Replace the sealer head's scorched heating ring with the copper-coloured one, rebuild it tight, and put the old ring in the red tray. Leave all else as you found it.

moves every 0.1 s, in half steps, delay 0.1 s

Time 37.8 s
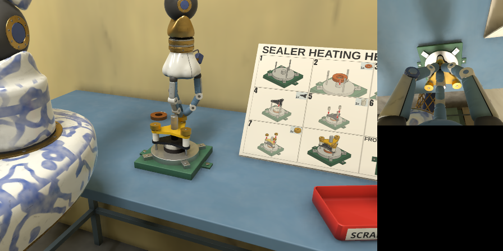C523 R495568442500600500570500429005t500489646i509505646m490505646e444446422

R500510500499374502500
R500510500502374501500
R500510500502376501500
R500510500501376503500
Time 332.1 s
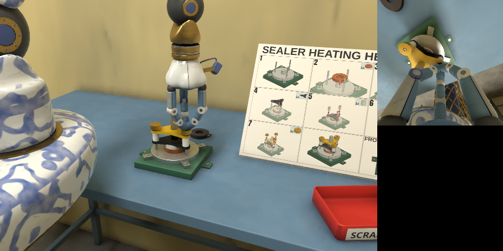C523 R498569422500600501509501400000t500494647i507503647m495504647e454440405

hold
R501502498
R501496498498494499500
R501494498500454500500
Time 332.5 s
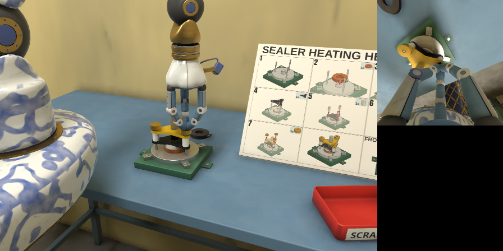C523 R498568422500600500510500401000t500494647i507503647m495504647e454440405

R500496500500408500500i487493492m513492492
R502498501500386500500
R502500501500380500500
R500500500500380500500
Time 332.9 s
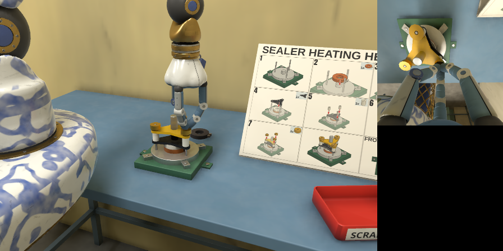C523 R498568422501600500576499435000t500494647i507504647m495504647e456439401

R500500500500380500500
R500500500499380502500
R500500500501380503500t500505498i494497497m506496497
R500500500502380501500m505496497e523500469
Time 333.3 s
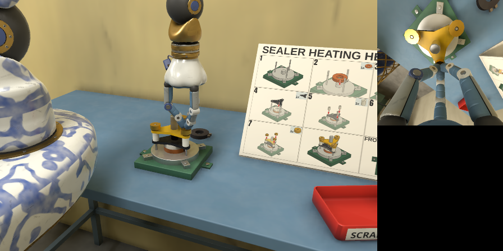C523 R498568422500600500598500519000t500494647i507504647m495504647e460438396

R500498500500380500500t500505498
R500500500500380500500i494497497
R500500500500380500500t500505497
R500500500499382502500
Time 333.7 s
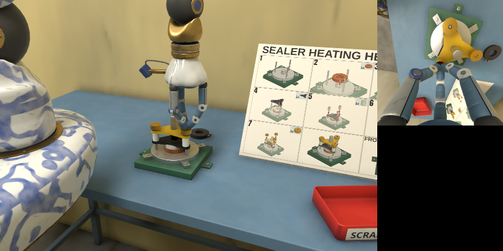C523 R498568422501600500547499588000t500493648i507504648m494504648e464438390

R500500500499382502500m506496496
R500500500500380500500
R500500500500380500500m505497497
R500500500500380500500t500504498
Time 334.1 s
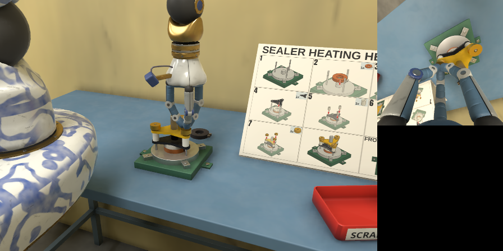C523 R498568422501600500462500592000t500493647i507504648m494504647e467439385

R502500501500380500500i494498497
R500500500500380500500e525512465
R500500500500380500500
R500500500500380500500
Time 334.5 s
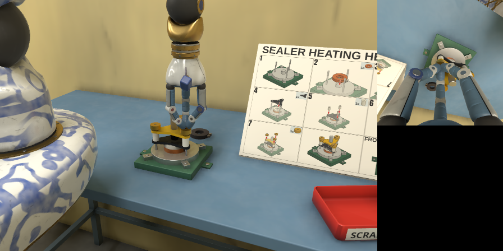C523 R498568422501600500404501528000t500493647i507504648m494505647e472442378

R500502500500390500500
R500508500500428500500
R500514500502482501500
R499512502500546500500
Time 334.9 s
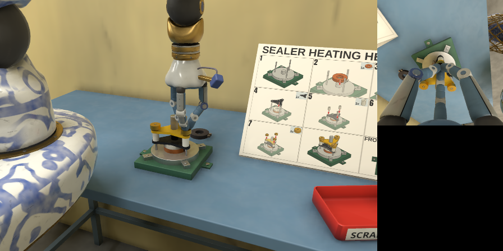C523 R498569422501600500403501477000t500493647i507504647m494504647e476444374

R500512500500596500500t500506497i493496496m507496496
R500512500500618500500t500509495i488494493m511493493
R500512500500622500500t500510494i487493492m512492492
R500512500500624500500t500510495
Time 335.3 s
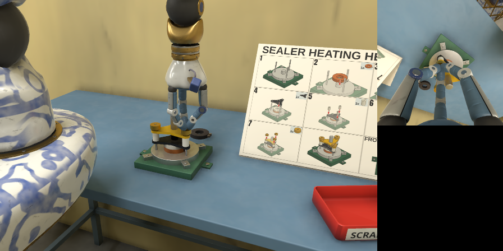C523 R498569422501600500414501550000t500494646i507503646m495504646e471441381

R500512500500624500500t500510495m512492493
R500510500500624500500t500511495i487493493
R502510501500624500500m512491493
R502512501500624500500
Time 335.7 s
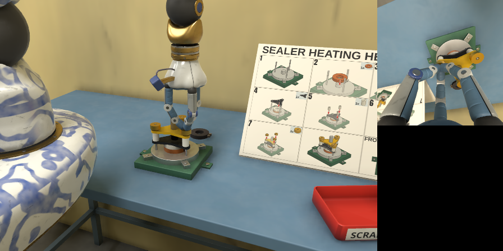C523 R498569422501600500474500597000t500494647i507503646m495504646e468440386

R502512501500624500500
R502512501500622500500
R502512501500622500500
R502512501500624500500
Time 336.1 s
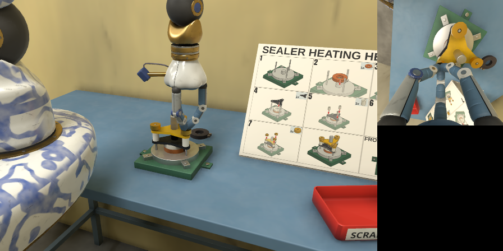C523 R498569422500600500567500575000t500494647i507503647m496504647e463439393

R502512501500626500500
R503512499501624498500
R503512499501624498500e493506525
R503512499498624499500e495506526
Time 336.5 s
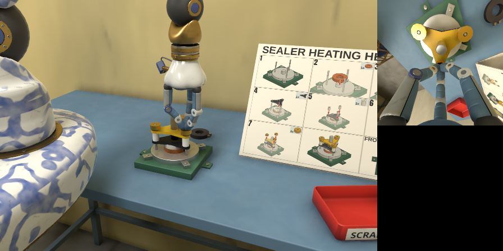C523 R498569422500600501600500494000t500494647i507503647m496504647e459439398

R503512499498624499500e490508531
R503512499498624499500e487508534
R503512497501624498500
R503512497501624498500
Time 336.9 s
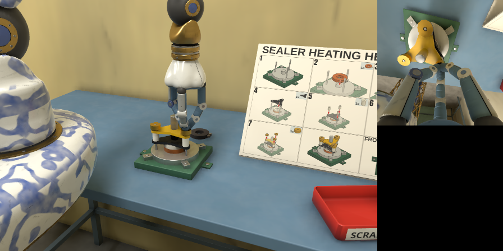C523 R498569422500600501559500419000t500494647i507503647m496504647e456439403

R503512497498616499500
R503512499498574499500
R502512496498530499500
R502512496498508499500
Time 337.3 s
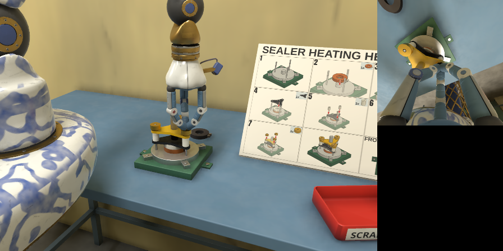C523 R498569422500600501509501400000t500494647i507503647m495504647e453440407

hold
hold
R502504496
R502496496498494499500
R501496498500452500500
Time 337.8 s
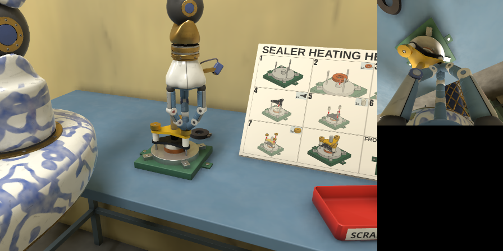C523 R498569422500600500509500400000t500494647i507503647m495504647e453440406

R502496501500408500500
R502498501500386500500
R502500501500380500500
R500500500500380500500
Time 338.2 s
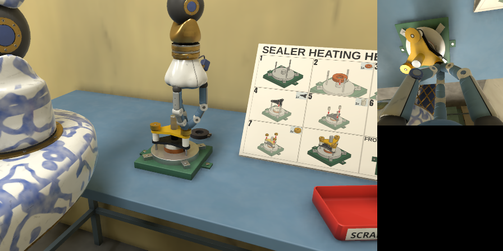C523 R498568422501600500569500428000t500494647i507503647m495504647e456439402

R500500500500382500500
R500500500499380502500
R500500500499380502500t500508496i490495494m509494494
R500500500502382501500t500505498i494498497m505496497
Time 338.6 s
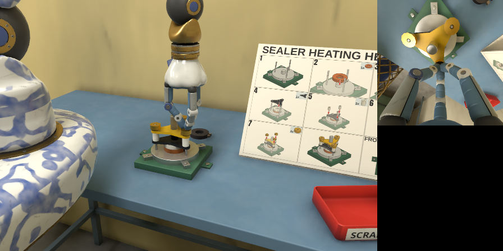C523 R498568422501600500600499508000t500494647i507503647m495504647e459439397

R500498500502380501500
R500498500500380500500t500505497m505496497
R500500500500380500500t500505497
R500502500499380502500m505497497
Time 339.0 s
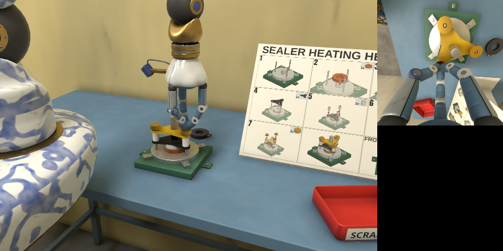C523 R498568422501600500557499582000t500493647i507504647m494504647e463438392

R500500500499380502500
R500500500500380500500t500504498e522504471
R500500500500380500500
R500500500500382500500
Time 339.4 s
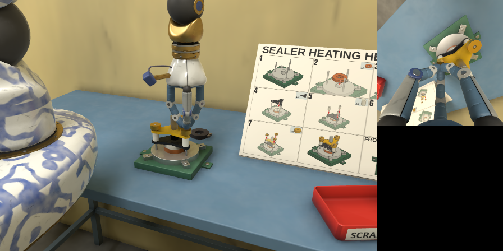C523 R498568422501600500472500596000t500493647i507504647m494505647e467439386

R500500500500380500500
R500500500500382500500
R500500500500382500500
R500500500500382500500
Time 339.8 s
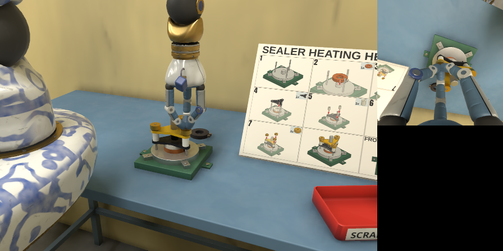C523 R498568422501600500408501539000t500493647i507504647m494505647e471441380

R500502500500388500500
R500508500500428500500i494498497
R500514500502482501500
R500512500500546500500
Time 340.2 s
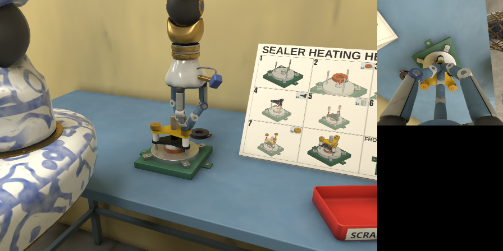C523 R498569422501600500403501476000t500493647i507504647m495504647e475443377

R500512500500594500500t500507496i490495495m508494495
R500512500500618500500t500510494i487493492m512492492
R500512500499624502500
R500512500499624502500t500510495
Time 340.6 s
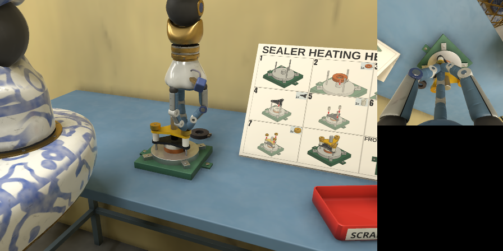C523 R498569422501600500409501541000t500494646i507503646m495504646e471441382

R500510500500624500500i487494493
R500510500500624500500t500511495i486493493m512491493
R502510501500622500500
R502510501500624500500
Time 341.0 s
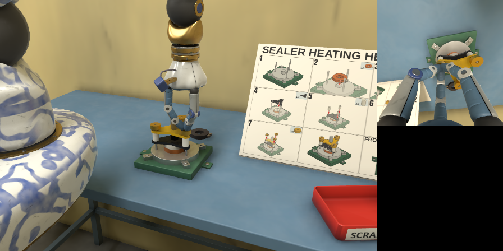C523 R498569422500600500474500597000t500494646i507503646m496504646e466439388

R502512501500624500500
R502512501500622500500
R502512501498622499500t500511495e492504527
R503512499498624499500e492506527
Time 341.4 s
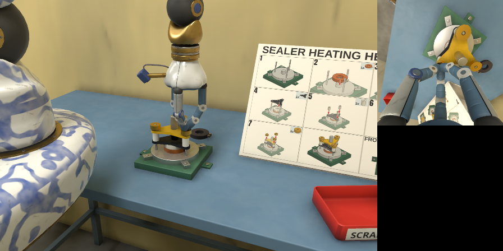C523 R498569422500600500559499581000t500494647i507502647m496504647e462439394

R503512499500624500500
R503512499500624500500
R503512499500624500500
R503512499499622497500
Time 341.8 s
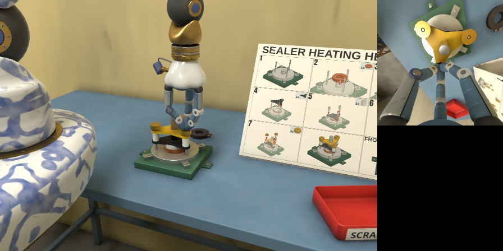C523 R498569422500600500600500505000t500494647i508502647m496504647e459439399

R502512501499622497500
R502512501498624499500
R503512499500626500500
R502512501501624498500
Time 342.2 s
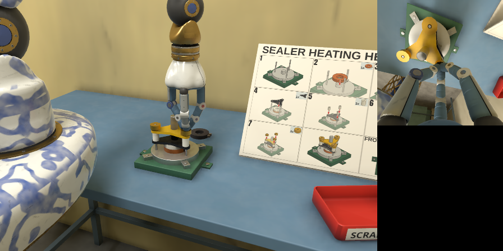C523 R498569422500600500568500426000t500494647i507502647m496505647e455440405

R502512501498616499500
R502512501498576499500
hold
hold
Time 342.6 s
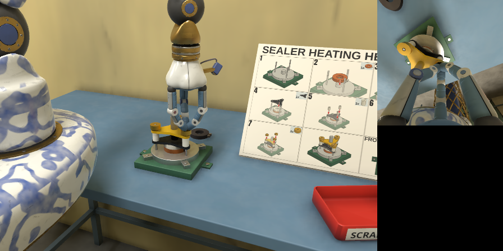C523 R498569422500600500509500400000t500494647i508502647m496505647e452441409

hold
R501502498t500515491i480491487m517487487
R501490498500496500500t500519488i475488482m522485482
R502474501500456500500t500520488m522485482
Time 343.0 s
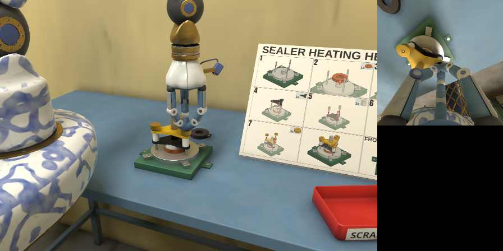C523 R498568422500600500510500401000t500494647i507503647m496505647e452440408

R500464500500412500500
R500474500500390500500
R500490500500386500500
R502500501500384500500m522484482
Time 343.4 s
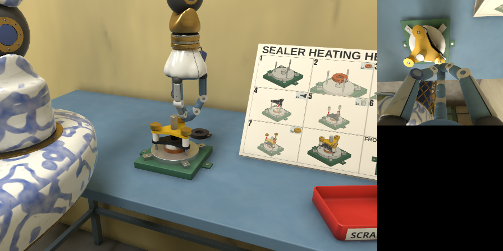C523 R498563422501600500566500425000t500495647i507503647m496505647e451437402

R502500501499384502500
R500500500499384502500t500517490i478489485m519486485
R500500500500384500500t500510494i486494492m511491492
R500500500502386501500t500503498i495499497m503496497
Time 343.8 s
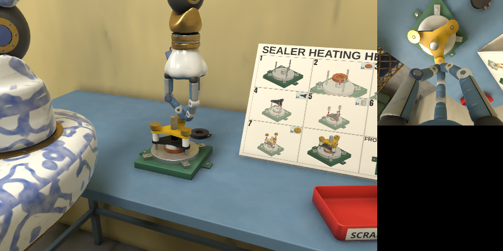C523 R498563422501600500600499501000t500495647i507503647m496505647e454437398

R500500500499386502500t500503498
R500500500500386500500m504496497
R500500500500386500500i494499497
R500500500500386500500
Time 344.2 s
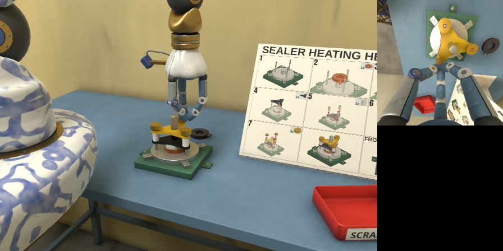C523 R498563422501600500556499583000t500493647i508503647m495505647e457436393

R500500500499386502500t500503498i495499498
R500500500499384502500t500498499i499501499m500499499
R500500500500384500500t500489500i507506500m491504500
R500500500500386500500t500484500i512509500m486507500
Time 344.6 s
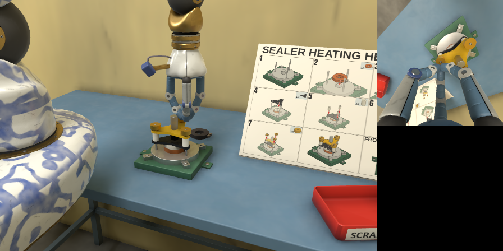C523 R498563422501600500485500599001t500492647i508504647m494505647e459437390

R500502500500386500500m487507500
R500508500500384500500e527508475
R500516500500394500500t500498500i503501500m496502500e531512479
R500522500500432500500m499500500
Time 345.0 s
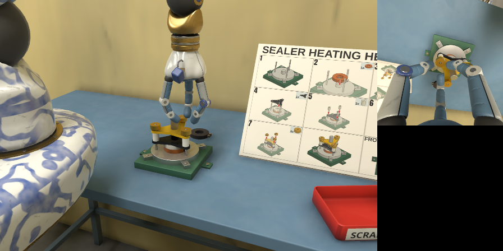C523 R498565422501600500412501547030t500477647i519512647m481512647e465438385

R500526500
R500528500
R500526500t500501500i500499500m500499500
R500518500500500500500
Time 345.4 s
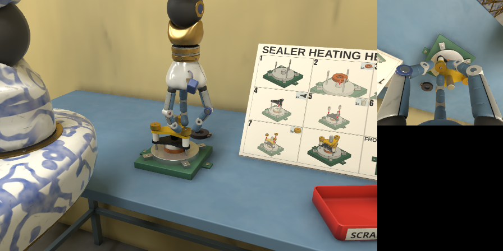C523 R498571422501600500407501537030t500477647i520512647m481512647e469441386

R500510500t500503500i497498500m502498500
R500506500t500505500i495497500m504497500
Rt500505500
Rt500505500i495497500m504498500
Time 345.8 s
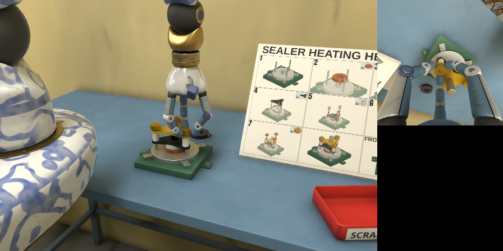C523 R498572422501600500407501537023t500481647i517509647m483510647e470442387

Rt500503498i495497497m504498498
Rt500510495i486492492m513493493
Rt500516491i479488486m521488487
Rt500518491i477487485m522487486
R500498500500504500500t500515493i480489488m519490489
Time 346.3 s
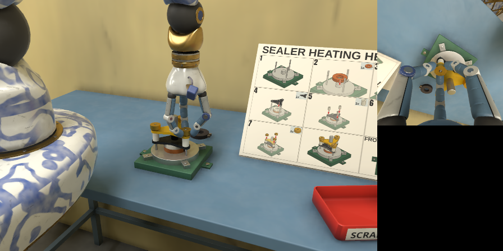C523 R498573422501600500407501537019t500483646i515508646m484508646e470442387

R500498500500518500500t500512495i484491491m515492492
R500498500500532500500
R500498500500540500500i483492491
R500498500500542500500t500512494
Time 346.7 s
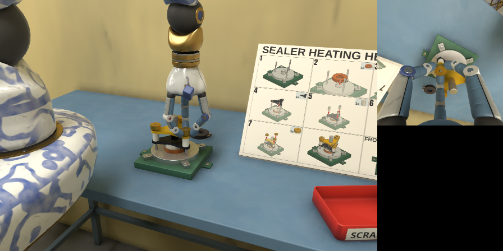C523 R498573422501600500414501551019t500483646i516507646m485510646e469441388

R500498500500542500500t500512494i481494491m514489491
R500498500500542500500i480496490m514487491
R500498500500542500500t500513494i478496490m514485490
R500498500500540500500t500515492i476495487m516483488
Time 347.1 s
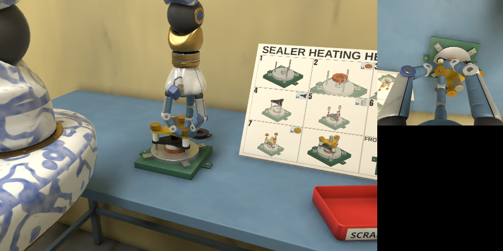C523 R498573422500600500434500575019t500484646i517505646m486511646e468441390

R500498500500540500500t500516491i474494486m518482486
R500498500500542500500i474495486
R500498500500542500500m518482486
R502498501500542500500i474496486m518482486
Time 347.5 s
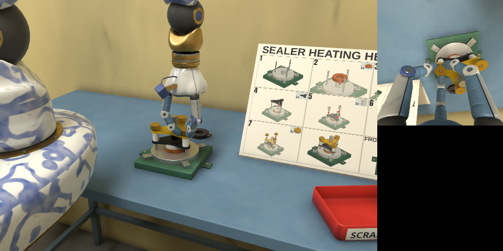C523 R498573422500600500460500592018t500484646i516506646m486511646e467441392

R502498501500542500500
R502498501500540500500
R502498501500524500500i473496486m518481486
hold
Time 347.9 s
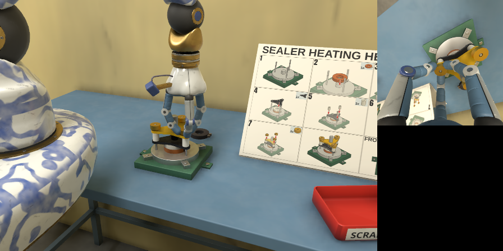C523 R498573422500600500488500599018t500484646i516506646m486510646e466441394

hold
R500500500
hold
Ri473497486m518481486
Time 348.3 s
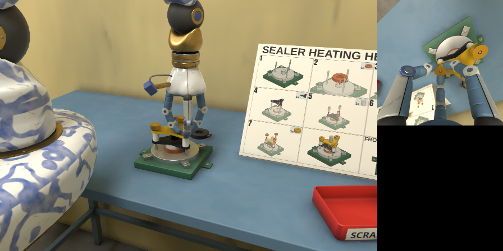C523 R498573422500600500489500599018t500484646i515507646m485510646e466441394

hold
Rt500514493i477496488m517484488
Rt500506497i490498496m508493496
Rt500499500i501499500m501501500
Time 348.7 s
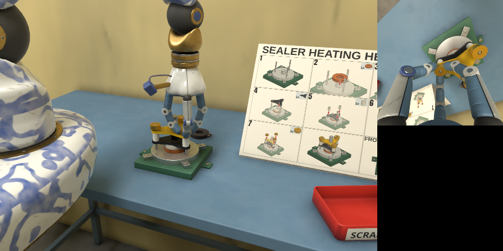C523 R498573422500600500489500599018t500484646i514508646m484509646e466441394

Rt500499500i502500500m500501500
Rt500499500m499501500
Rt500499500i501501500m499501500
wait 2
R500500500500498500500
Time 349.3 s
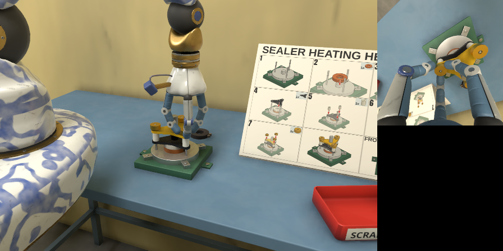C523 R498573422500600500489500599024t500481646i518508646m482511647e466441394

R500500500500472500500
R502498501500436500500
R502498501500408500500i501501499
R502500501500392500500
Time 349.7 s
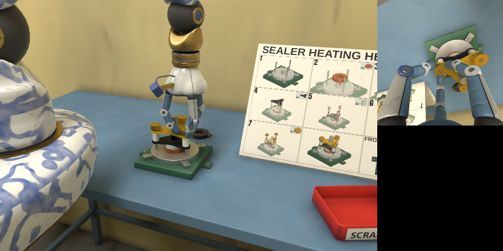C523 R498572422500600500450500587025t500480646i518509646m482511647e467441391

R500500500500394500500
R500498500500406500500i499501500m501498500
R500498500500442500500t500504500i497500501m504497500
R500500500500476500500m504497500
